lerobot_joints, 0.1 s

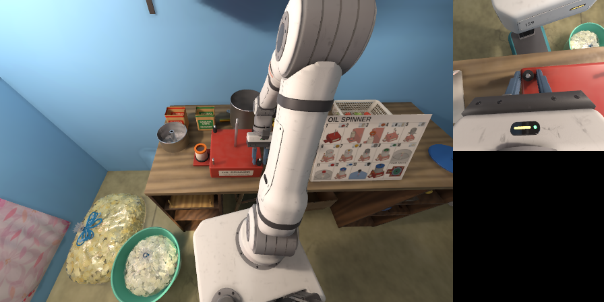R joints 17 18 129 -2 62 -3, 331 -93 117, -47 11 -87, 23 97 0, 32. Torso joints 505. Base. Camera -3 132 688, 59 -15 -80, -24 -97 0
{"j1.pos": 17.4, "j2.pos": 18.3, "j3.pos": 129.0, "j4.pos": -2.1, "j5.pos": 61.6, "j6.pos": -2.9, "grip.pos": 29, "t1.pos": 505.2, "forward.pos": 0.0, "left.pos": 0.0, "turn_left.pos": 0.0}

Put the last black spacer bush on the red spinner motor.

{"j1.pos": 17.4, "j2.pos": 17.5, "j3.pos": 128.8, "j4.pos": -2.1, "j5.pos": 62.4, "j6.pos": -2.9, "grip.pos": 29, "t1.pos": 505.4, "forward.pos": 0.0, "left.pos": 0.0, "turn_left.pos": 0.0}
